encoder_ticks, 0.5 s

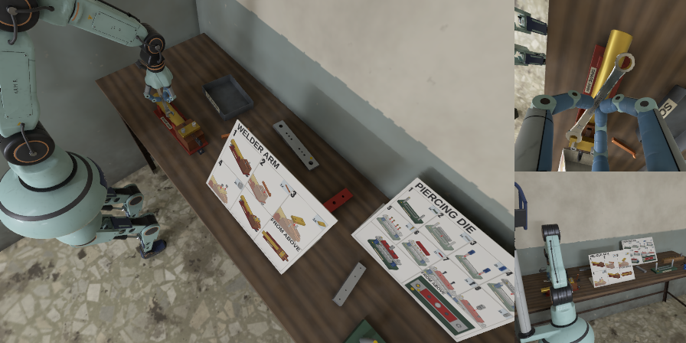R joints -7 14 113 -1 48 16, 402 53 119, -5 0 -100, 99 -15 -5, 7, tips 0 -19 134, 6 5 133, -6 5 133. Torso joints 262. Base. Camera 213 -737 930, 32 36 -88, 81 -59 6
1967,2203,3335,2040,2589,2231,7,0,-19,134,6,5,133,-6,5,133,262,0,0,2048

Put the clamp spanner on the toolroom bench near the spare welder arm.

1802,2267,3233,2019,2615,2630,0,0,-13,131,1,1,129,-2,0,130,262,0,0,2048
